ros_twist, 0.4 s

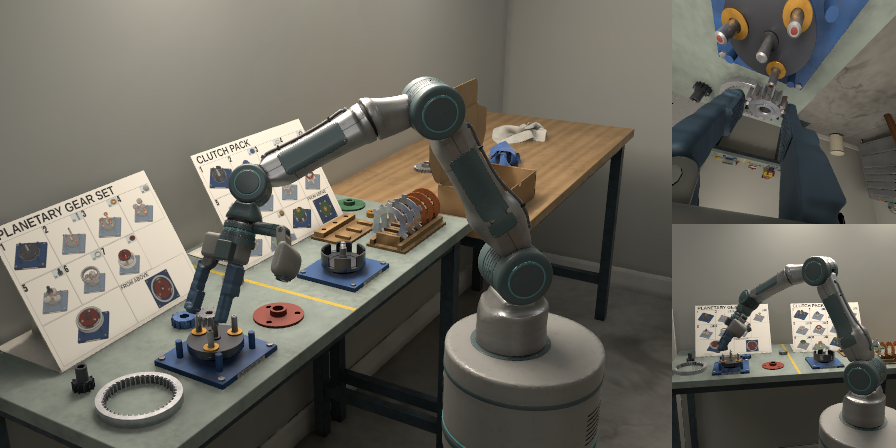R 429 503 121, -3 54 -84, -100 -7 -1, 48. Base. Camera -450 1593 838, 46 -81 -36, -87 -49 -2

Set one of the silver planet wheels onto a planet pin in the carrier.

twist: {linear: {x: -0.001, y: -0.002, z: -0.009}, angular: {x: 0.01, y: -0.01, z: 0.00}}
gripper: {position: 0.039}
cmd_vel: {linear: {x: 0.000, y: 0.000}, angular: {z: 0.000}}
